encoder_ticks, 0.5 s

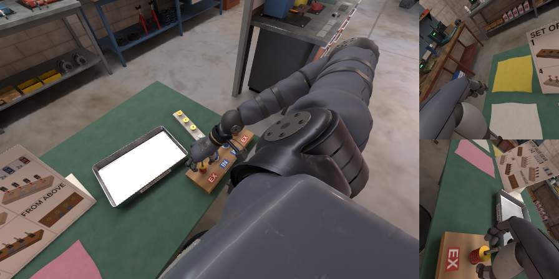R joints 38 89 -82 133 65 -23 -17, 302 -260 94, 4 -2 -100, 47 88 0, 44, tips 15 17 124, 23 76 125, 6 76 126, -10 40 66, -22 39 59. L joints 76 112 -68 119 73 -68 47, 370 560 341, 0 0 -100, -82 -57 0, 96, tips 15 12 123, 21 -106 124, 4 -106 125, -13 -107 122, -28 -104 102. Torso joints 824. Base. Head -50 55. Camera 97 -55 674, 37 -44 -82, -77 -64 0
2475,3063,1116,3557,2789,1790,1850,44,15,17,124,23,76,125,6,76,126,-10,40,66,-22,39,59,2910,3326,1270,3404,2874,1274,2584,96,15,12,123,21,-106,124,4,-106,125,-13,-107,122,-28,-104,102,824,0,0,2048,1480,2673

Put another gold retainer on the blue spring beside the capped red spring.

2546,3091,1214,3588,2952,1676,1818,44,15,17,124,23,76,125,6,76,126,-10,40,66,-21,39,59,2909,3323,1271,3403,2873,1272,2586,96,15,12,123,21,-106,124,4,-106,125,-13,-107,122,-28,-104,102,824,0,0,2048,1480,2673
